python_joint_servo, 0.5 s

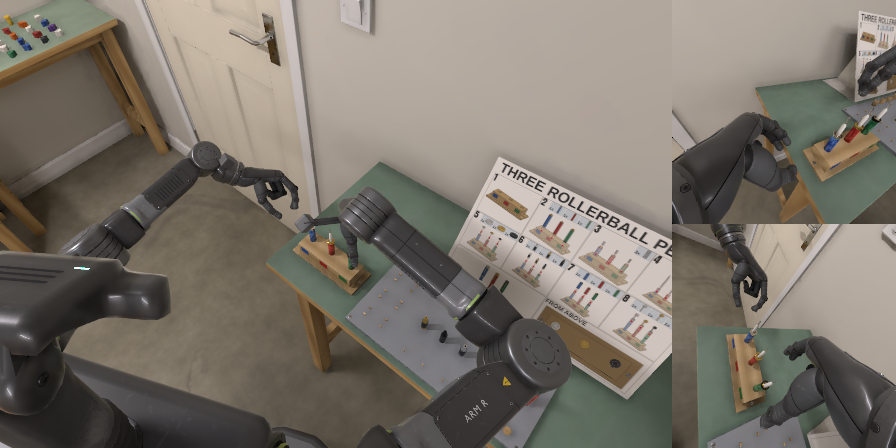R joints 78 40 -67 109 58 -78 42, 517 -105 137, -3 0 -100, 92 39 -3, 96, tips 16 -10 124, 21 103 125, 6 101 126, -10 40 66, -21 39 59. L joints 67 25 -54 52 104 -64 -11, 614 89 59, -37 -56 -74, -84 55 1, 30, tips 15 -25 124, 23 -69 125, 6 -69 125, -10 -40 66, -21 -39 60. Torso joints 243. Base. Camera 17 -259 868, 57 21 -79, 29 -96 -5
right.servo_j([1.357, 0.689, -1.171, 1.897, 1.007, -1.361, 0.730])
right.gripper.move(0.096)
right.move_thumb(0.016, -0.010, 0.124)
right.move_index(0.021, 0.103, 0.125)
right.move_middle(0.006, 0.101, 0.126)
right.move_ring(-0.010, 0.040, 0.066)
right.move_little(-0.021, 0.039, 0.059)
left.servo_j([1.175, 0.430, -0.941, 0.903, 1.810, -1.125, -0.184])
left.gripper.move(0.030)
left.move_thumb(0.015, -0.025, 0.124)
left.move_index(0.023, -0.069, 0.125)
left.move_middle(0.006, -0.069, 0.125)
left.move_ring(-0.010, -0.040, 0.066)
left.move_little(-0.021, -0.039, 0.060)
torso.move(0.243)
base.move(0.000, 0.000, 0.000)

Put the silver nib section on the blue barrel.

right.servo_j([1.371, 0.713, -1.153, 1.911, 1.045, -1.369, 0.701])
right.gripper.move(0.085)
right.move_thumb(0.015, -0.001, 0.124)
right.move_index(0.023, 0.095, 0.125)
right.move_middle(0.006, 0.093, 0.125)
right.move_little(-0.021, 0.039, 0.060)
left.servo_j([1.145, 0.462, -0.938, 0.979, 1.795, -1.069, -0.109])
left.move_thumb(0.015, -0.024, 0.124)
left.move_middle(0.006, -0.070, 0.125)
left.move_ring(-0.010, -0.040, 0.067)
left.move_little(-0.022, -0.039, 0.060)
